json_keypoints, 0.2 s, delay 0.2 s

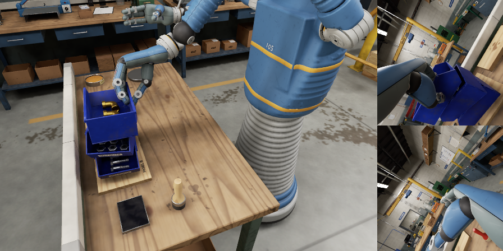R 684 -424 410, 73 68 4, 68 -73 0, 154, tips 26 -17 196, 37 167 198, 7 168 200, -22 169 194. L 866 153 276, 40 40 -82, -91 27 -31, 0, tips 26 -59 197, 36 -85 199, 7 -82 200, -22 -83 193. Camera 945 970 775, -28 -73 -62, -93 36 0
{"right": {"points": [595.6, -505.6, 405.3, 624.6, -360.5, 410.4, 742.6, -487.9, 410.3], "thumb": [26.3, -17.4, 196.3], "index": [37.1, 167.1, 198.5], "middle": [7.0, 167.9, 199.6], "ring": [-22.1, 168.5, 193.7]}, "left": {"points": [818.3, 103.9, 374.4, 857.2, 155.2, 272.7, 875.4, 149.8, 278.8], "thumb": [26.3, -59.0, 197.5], "index": [36.2, -84.7, 198.9], "middle": [6.6, -82.5, 199.5], "ring": [-21.6, -83.3, 193.2]}}

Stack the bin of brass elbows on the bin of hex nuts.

{"right": {"points": [595.5, -505.4, 405.4, 624.5, -360.3, 410.3, 742.4, -487.7, 410.5], "thumb": [26.3, -17.3, 196.4], "index": [37.1, 167.0, 198.5], "middle": [7.0, 167.8, 199.6], "ring": [-22.1, 168.4, 193.7]}, "left": {"points": [818.3, 103.7, 373.0, 856.0, 155.5, 270.9, 876.6, 149.3, 277.9], "thumb": [26.4, -56.5, 197.6], "index": [36.4, -87.3, 199.2], "middle": [6.5, -85.1, 199.8], "ring": [-21.8, -85.8, 193.5]}}
